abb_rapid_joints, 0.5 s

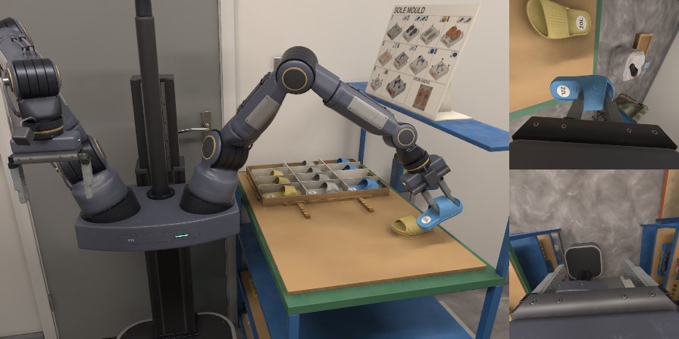R joints -12 12 9 94 -21 82 25, 412 -170 306, 0 0 -100, 0 -100 0, 110. L joints 23 31 -56 84 35 23 87, 325 749 162, 20 56 -81, 2 82 57, 34. Torso joints 527. Base. Camera 1205 79 642, -92 17 -36, 18 98 0
T_ROB_R: MoveAbsJ [-11.5,12.2,9.3,93.9,-20.9,82.1,25.1], vmax, fine, tool0;
T_ROB_R: g_MoveTo 110.0;
T_ROB_L: MoveAbsJ [22.7,31.4,-55.5,84.0,34.5,23.0,87.3], vmax, fine, tool0;
T_ROB_L: g_MoveTo 34.2;
Set_torso [527.2];
Set_base [0.0,0.0,0.0];

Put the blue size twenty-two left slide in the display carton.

T_ROB_R: MoveAbsJ [-11.5,12.3,9.3,93.8,-20.9,82.0,25.0], vmax, fine, tool0;
T_ROB_L: MoveAbsJ [37.8,16.1,-46.6,96.2,38.2,21.4,66.9], vmax, fine, tool0;
T_ROB_L: g_MoveTo 32.2;
